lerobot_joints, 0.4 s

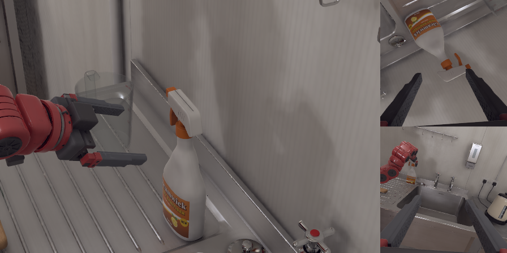R joints 42 29 -16 -1 82 -35 71, 663 -43 332, -7 100 -7, 99 8 15, 80. L joints 37 10 1 31 -58 -37 -4, 316 660 264, -26 83 -50, -90 -2 43, 80. Torso joints 796. Camera 1050 384 830, -72 38 -58, 45 89 2
{"right_j1.pos": 42.0, "right_j2.pos": 28.8, "right_j3.pos": -15.6, "right_j4.pos": -1.5, "right_j5.pos": 81.7, "right_j6.pos": -34.6, "right_j7.pos": 71.0, "right_grip.pos": 100, "left_j1.pos": 37.1, "left_j2.pos": 10.0, "left_j3.pos": 0.7, "left_j4.pos": 31.0, "left_j5.pos": -58.2, "left_j6.pos": -36.6, "left_j7.pos": -3.6, "left_grip.pos": 100, "t1.pos": 796.5}

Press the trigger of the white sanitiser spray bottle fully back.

{"right_j1.pos": 42.0, "right_j2.pos": 28.8, "right_j3.pos": -15.6, "right_j4.pos": -1.5, "right_j5.pos": 81.7, "right_j6.pos": -34.5, "right_j7.pos": 71.0, "right_grip.pos": 100, "left_j1.pos": 48.1, "left_j2.pos": 7.0, "left_j3.pos": -11.2, "left_j4.pos": 34.5, "left_j5.pos": -58.6, "left_j6.pos": -30.1, "left_j7.pos": -3.1, "left_grip.pos": 100, "t1.pos": 796.7}
